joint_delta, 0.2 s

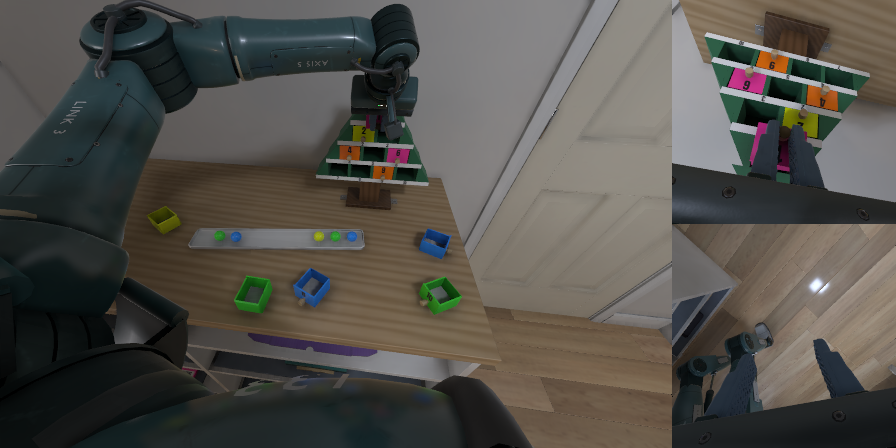R joints 19 125 -41 134 104 -56 36, 248 -420 118, -1 0 -100, -26 -97 1, 60. L joints 112 32 -102 87 -110 79 75, 627 189 282, 61 21 -76, -32 95 0, 12. Torso joints 405. Base. Head 26 43. Camera 104 36 488, 66 32 -68, 44 -90 0

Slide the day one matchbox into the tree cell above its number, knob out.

L499499500495500498497497 B500500500
